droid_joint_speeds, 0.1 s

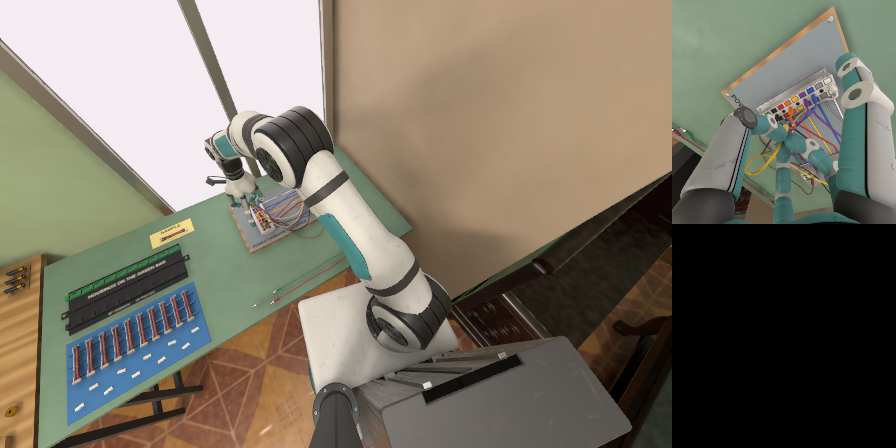R joints -30 47 78 2 59 101, 595 318 129, -7 -1 -100, 30 -95 -1, 3, tips 0 -8 133, 90 -29 145, 6 6 132, -7 8 133, -89 -29 145. Torso joints 701. Base. Camera 9 169 832, 50 -16 -85, -29 -96 0

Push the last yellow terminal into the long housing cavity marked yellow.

[0.02, 0.42, -0.29, 0.01, 0.10, -0.04, 1.00, 0.000, 0.000, 0.000, 0.000, 0.000, 0.000, 0.000, 0.000, 0.000, 0.000, 0.000, 0.000, 0.000, 0.000, 0.000, 0.001, 0.000, 0.000, 0.00]
